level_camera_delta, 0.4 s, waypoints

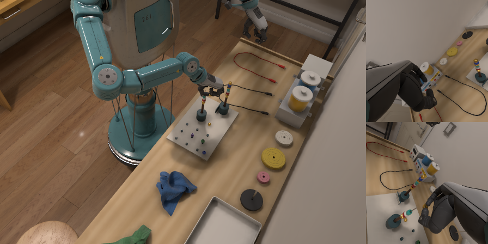R 160 948 819, 1 100 0, 100 -1 5, 2, tips 19 34 106, 18 58 108, 7 44 65. L 329 829 1029, 0 100 0, -75 0 66, 12, tips 17 -28 107, 18 -66 108, 6 -43 74. Base. Camera 1133, 4 81 59, 100 -5 0

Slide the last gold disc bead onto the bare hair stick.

R481478517500501501498t500501499i501496498m500500500 L500500500t499500499i500500500m500500500 B500500500
